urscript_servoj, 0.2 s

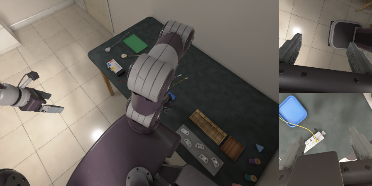R joints 82 7 75 111 32 -28 16, 31 -387 100, -22 -21 -95, -78 63 5, 94. L joints -17 33 -5 110 30 45 82, 422 -7 313, -9 -35 -93, -100 6 7, 94. Torso joints 797. Camera -21 -52 872, 27 -36 -90, -80 -60 0
servoj([1.4368, 0.1246, 1.3104, 1.9419, 0.5626, -0.4823, 0.2739]) # right
rq_move(0) # right
servoj([-0.2976, 0.5734, -0.0918, 1.9209, 0.5285, 0.7918, 1.4345]) # left
rq_move(0) # left
set_torso([0.797])

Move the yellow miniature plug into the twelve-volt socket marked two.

servoj([1.3635, 0.1491, 1.4368, 1.9043, 0.3454, -0.6703, 0.2451]) # right
servoj([-0.2976, 0.5770, -0.0993, 1.9244, 0.5281, 0.7928, 1.4347]) # left
